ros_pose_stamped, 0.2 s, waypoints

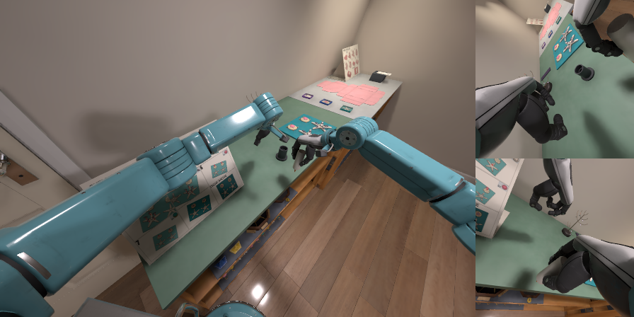R 617 -137 151, 0 9 -100, 87 49 5, 21, tips 15 27 124, 21 63 125, 4 63 125. L 672 20 177, 9 29 -95, -95 30 0, 12, tips 17 -28 107, 17 -67 108, 6 -43 74. Base. Head 10 44. Camera 155 15 570, 71 13 -69, 18 -98 0
right_pose: {position: {x: 0.6167, y: -0.1374, z: 0.1506}, orientation: {x: -0.501, y: -0.864, z: -0.040, w: 0.023}}
right_gripper: {position: 0.0207}
right_thumb: {thumb_x: 0.0154, thumb_y: 0.0273, thumb_z: 0.1241}
right_index: {index_x: 0.0210, index_y: 0.0635, index_z: 0.1253}
right_middle: {middle_x: 0.0044, middle_y: 0.0625, middle_z: 0.1248}
left_pose: {position: {x: 0.6725, y: 0.0198, z: 0.1768}, orientation: {x: -0.586, y: 0.796, z: 0.090, w: 0.124}}
left_gripper: {position: 0.0123}
left_thumb: {thumb_x: 0.0171, thumb_y: -0.0278, thumb_z: 0.1067}
left_index: {index_x: 0.0174, index_y: -0.0666, index_z: 0.1076}
left_middle: {middle_x: 0.0064, middle_y: -0.0435, middle_z: 0.0740}
base: {forward: 0.0000, left: 0.0000, turn_left: 0.000}
head: {pan: 0.176, tilt: 0.769}

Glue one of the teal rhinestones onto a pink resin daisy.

right_pose: {position: {x: 0.6173, y: -0.1379, z: 0.1504}, orientation: {x: -0.501, y: -0.864, z: -0.040, w: 0.024}}
right_gripper: {position: 0.0059}
right_thumb: {thumb_x: 0.0164, thumb_y: 0.0353, thumb_z: 0.1226}
right_index: {index_x: 0.0211, index_y: 0.0572, index_z: 0.1239}
right_middle: {middle_x: 0.0046, middle_y: 0.0607, middle_z: 0.1242}
left_pose: {position: {x: 0.6730, y: 0.0192, z: 0.1764}, orientation: {x: -0.586, y: 0.796, z: 0.091, w: 0.124}}
left_gripper: {position: 0.0122}
left_thumb: {thumb_x: 0.0171, thumb_y: -0.0277, thumb_z: 0.1067}
left_index: {index_x: 0.0168, index_y: -0.0664, index_z: 0.1076}
left_middle: {middle_x: 0.0064, middle_y: -0.0432, middle_z: 0.0738}
base: {forward: -0.0066, left: 0.0061, turn_left: -0.001}
